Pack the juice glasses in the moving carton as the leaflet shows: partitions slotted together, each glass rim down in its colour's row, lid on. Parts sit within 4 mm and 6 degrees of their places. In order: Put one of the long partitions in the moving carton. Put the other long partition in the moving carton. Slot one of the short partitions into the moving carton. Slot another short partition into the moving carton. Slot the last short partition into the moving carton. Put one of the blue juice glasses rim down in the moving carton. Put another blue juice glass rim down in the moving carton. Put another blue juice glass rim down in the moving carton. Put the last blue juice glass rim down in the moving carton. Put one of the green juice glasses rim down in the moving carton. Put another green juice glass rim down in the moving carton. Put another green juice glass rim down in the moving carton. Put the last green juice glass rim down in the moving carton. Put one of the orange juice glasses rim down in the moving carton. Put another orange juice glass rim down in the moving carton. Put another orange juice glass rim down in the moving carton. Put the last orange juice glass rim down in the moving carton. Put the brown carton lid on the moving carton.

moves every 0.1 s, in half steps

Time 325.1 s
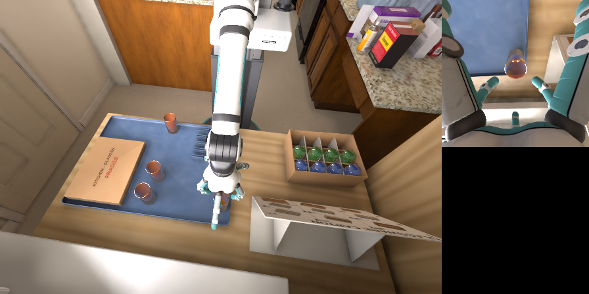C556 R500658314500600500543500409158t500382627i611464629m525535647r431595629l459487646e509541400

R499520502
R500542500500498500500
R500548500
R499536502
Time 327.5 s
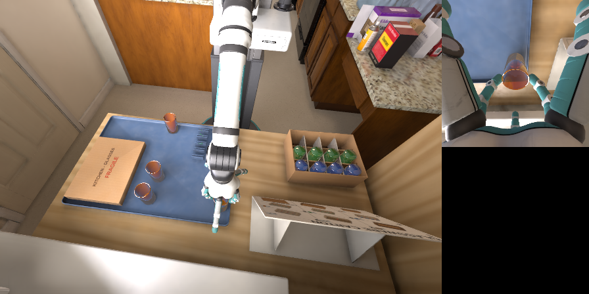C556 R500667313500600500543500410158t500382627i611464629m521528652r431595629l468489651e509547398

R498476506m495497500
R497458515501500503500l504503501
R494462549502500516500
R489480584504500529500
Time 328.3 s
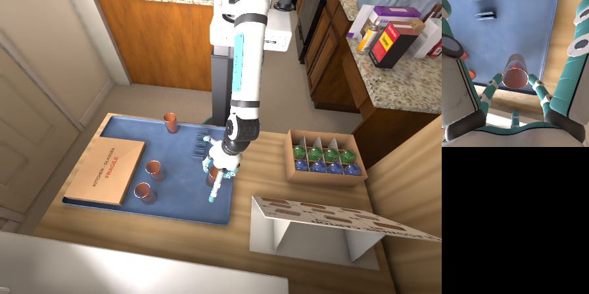C556 R496662336474596504541515410158t500382627i611464629m520529653r431595629l467490654e515529405

R496500524502500508500
hold
R498498503
hold
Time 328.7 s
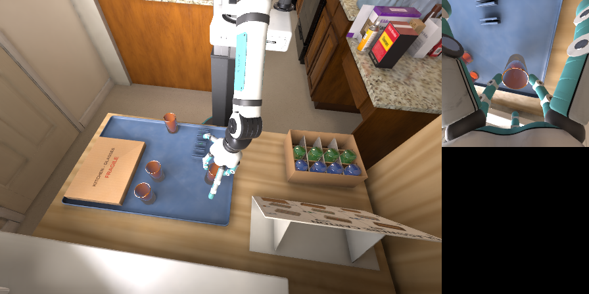C556 R496662338471596505540517410158t500382627i611464629m520529653r431595629l467490654e516528406

R498500503
R499510504
R501520506
R500520507
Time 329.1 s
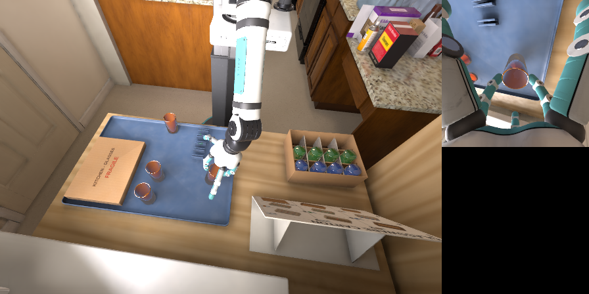C556 R496665338471596505540517410158t500382627i611464629m520529653r431595629l468490654e516530405

R499514512
R503508521
R505502532
R505502542
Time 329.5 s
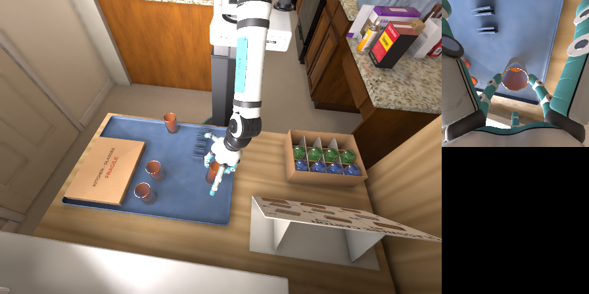C556 R497667343471596505540517410158t500382627i611464629m519528653r431595629l467489654e516529405

R506504548
R507508553501500496500
R506512555498500492500
R505520549498500489500
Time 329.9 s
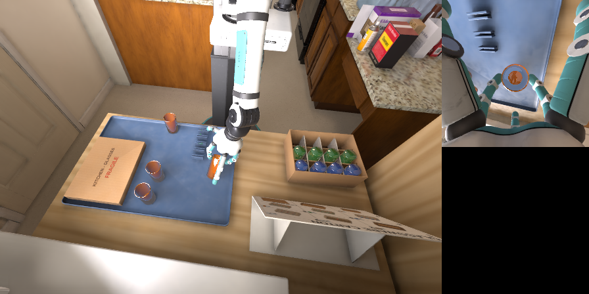C556 R499669354475597504541514410158t500382627i611464629m519528653r431595629l468489654e516524408

R504524541499500487500
R503526536499500487500
R501526530500500490500
R503528524500500500500
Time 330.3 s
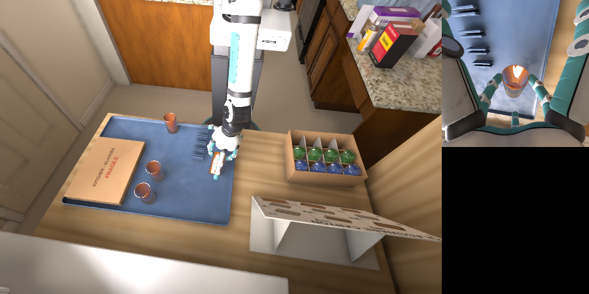C556 R500675361482598504542511410158t500382627i611464629m519529653r431595629l468489654e514524408

R505526518500500507500
R504520512501500506500
R500516510501500503500
R498510506
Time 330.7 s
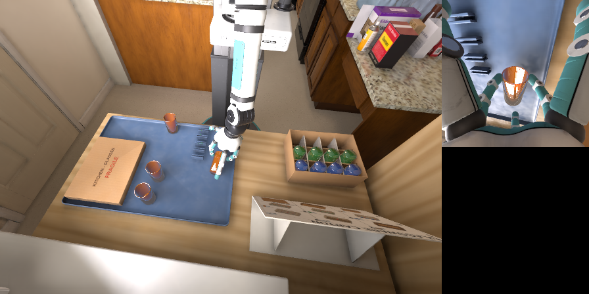C556 R500680363478597504541513410158t500382627i611464629m519529653r431595629l468489654e516527406

R498506506
hold
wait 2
Rm504503500l496499500
hold
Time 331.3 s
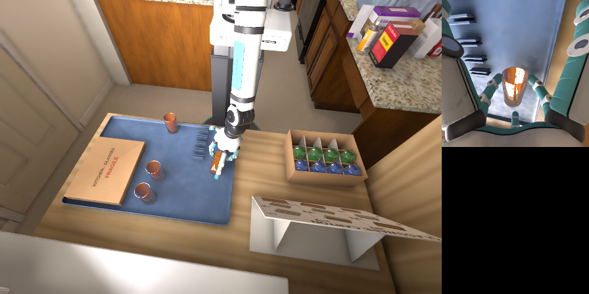C556 R500681364478597504541513410158t500382627i611464629m519529653r431595629l467489654e516528406

Rm504502500l496499500
R499500502m503503499l496498499
Rm503503499l496498499
Rm502504499l496499499
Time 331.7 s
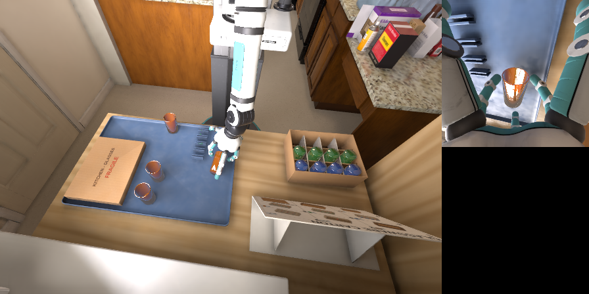C556 R500681364478597504541513410158t500382627i611464629m524532653r431595629l462487653e516528406

Rm502504499l496499499
Rm502504499l496499499
Rm503503499l496499499
Rm503503499l496499499
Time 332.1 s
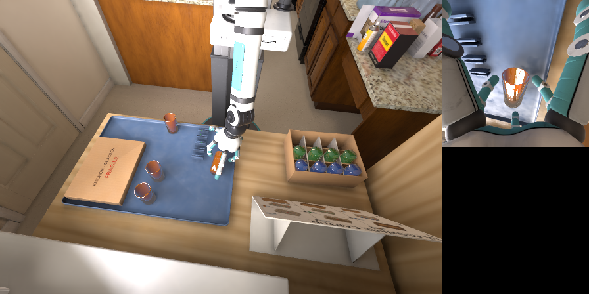C556 R500681364478597504541513410158t500382627i611464629m526536652r431595629l458486652e516528406

Rm502502499l496499499
Rm501501499l497499499
R497498498m500499499l499499499
R492500480500504500500m499499499l500500499
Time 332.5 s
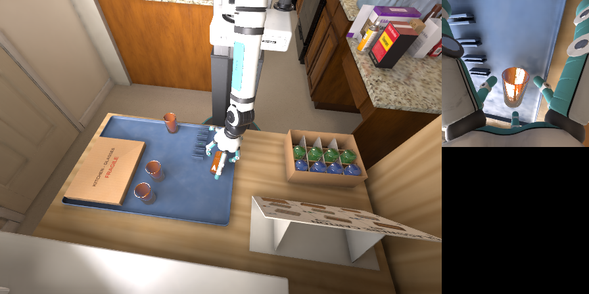C556 R500681363478597504541513410158t500382627i611464629m528538650r431595629l454485651e516528406

R486502459500508500500m499498499l501500499
R482504442500508500500m499498499l502501499
R480504436500510500500m499498499l502501499
R484502446500508500500m498498499l502501499
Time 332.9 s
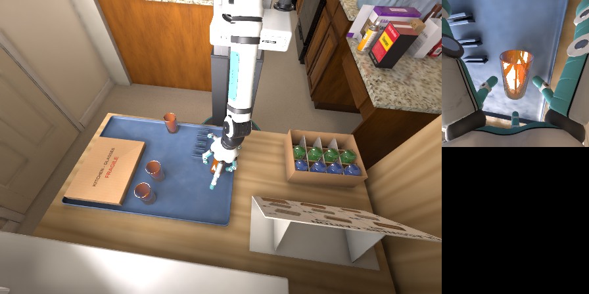C556 R497682352478597506535514407158t500382627i611464629m526536649r431595629l456486650e514534402

R489500463498506499500m498499499l502501499
R494500484m499499499l502501499
Rm499498499l502500499
Rm499499499l502500499
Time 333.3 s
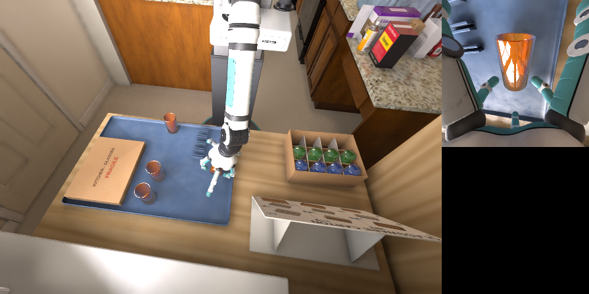C556 R496682347479598506533513406158t500382627i611464629m524534648r431595629l459487648e513537401

Rl502500499
Rl502501499
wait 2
Rm498496501l504501501
hold
Rm498496501l504501501
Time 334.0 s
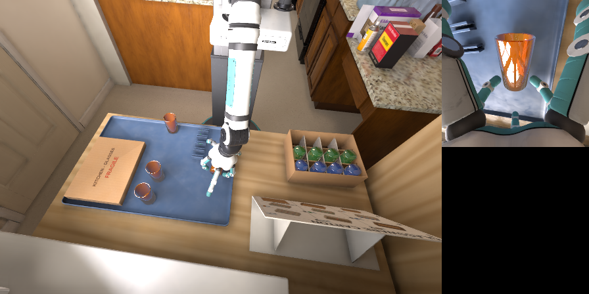C556 R496682347479598506533513406158t500382627i611464629m523531648r431595629l463488648e513537401

Rm497497501l504501501
Rm497497501l504501501
Rm497497501l504502501
Rm498496501l504502501
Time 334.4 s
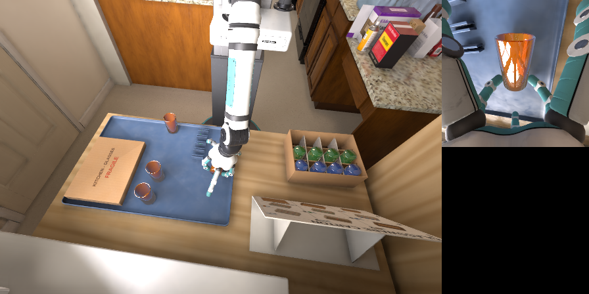C556 R496682347479598506533513406158t500382627i611464629m519527649r431595629l468490650e513537401

Rm498496501l504502501
Rm498496501l504501501
Rm497497501l504501501
hold
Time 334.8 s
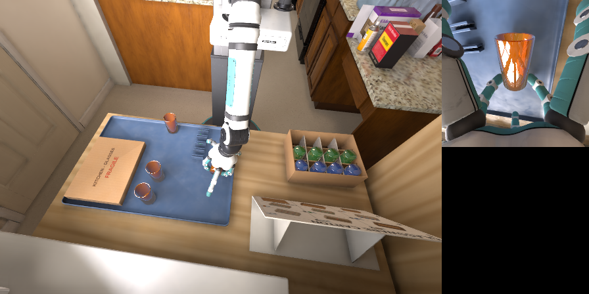C556 R496682347479598506533513406158t500382627i611464629m519524651r431595629l469490652e513537401

Rm496498500
Rm495498500l504502500
R499498502m495498500
R499494502m494497500
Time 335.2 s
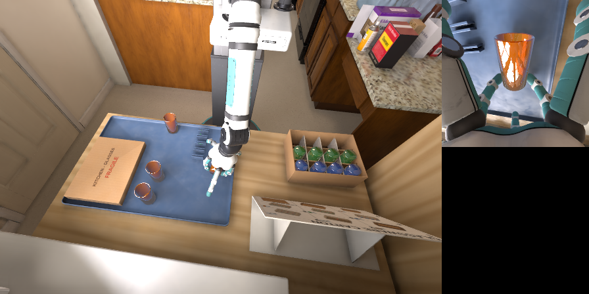C556 R496682347479598506533513406158t500382627i611464629m517524652r431595629l469490653e513537401

R499486504498502496500
R499478509497504491500
R497470515495502482500
R497464522494500477500
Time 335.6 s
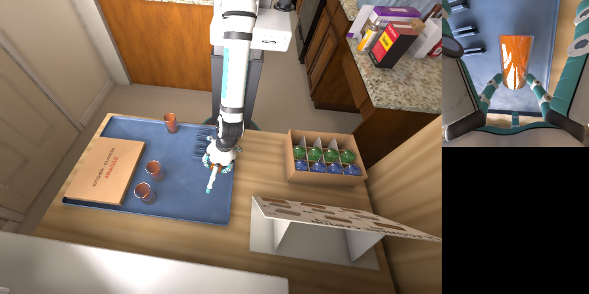C556 R496678348486599504532509406158t500382627i611464629m516525653r431595629l469489653e511532404

R500460529494500477500
R504462534495500479500
R509466537496500488500
R511472541
